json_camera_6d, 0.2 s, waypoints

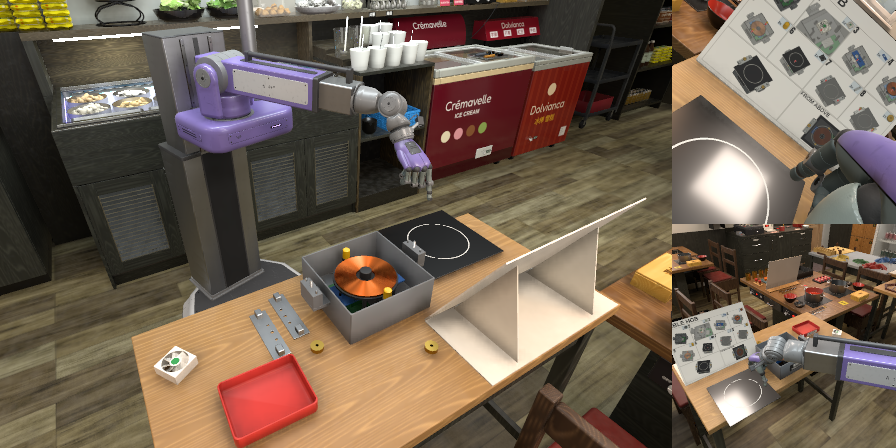R 218 -95 1100, 0 84 54, 49 47 -73, 65, tips 15 -10 122, 16 103 119, 6 36 87, -9 32 79, -18 33 71. Base. Camera 668, 0 -84 -54
{"arm": {"position": [0.218, -0.095, 1.100], "rotation": [0.871, -0.267, 0.411, 0.491, 0.469, -0.734], "gripper": 0.065, "thumb": [0.015, -0.010, 0.122], "index": [0.016, 0.103, 0.119], "middle": [0.006, 0.036, 0.087], "ring": [-0.009, 0.032, 0.079], "little": [-0.018, 0.033, 0.071]}, "base": [0.000, 0.000, 0.000]}

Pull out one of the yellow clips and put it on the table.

{"arm": {"position": [0.218, -0.095, 1.100], "rotation": [0.871, -0.268, 0.412, 0.491, 0.470, -0.734], "gripper": 0.065, "thumb": [0.015, -0.010, 0.122], "index": [0.015, 0.103, 0.119], "middle": [0.006, 0.036, 0.088], "ring": [-0.009, 0.031, 0.079], "little": [-0.018, 0.033, 0.071]}, "base": [0.033, -0.036, 0.002]}
